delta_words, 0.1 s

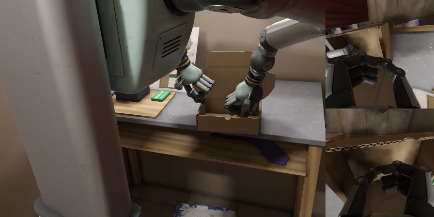R 228 562 1002, -25 95 19, -93 -29 24, 0, tips 0 0 145, 23 11 109, 0 11 108, -23 11 108. L 97 502 1043, 40 92 -1, -77 34 54, 0, tips 0 1 145, 23 -11 108, 0 -11 109, -23 -11 108. Base. Camera 594, -4 45 89, 100 9 0

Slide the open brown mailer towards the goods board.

R right 1 down 15 tipnear 1 tipright 1t500500500i500500500m500500500r500500500 L down 11t500500500i500500500m500499500r500501500 B500500500
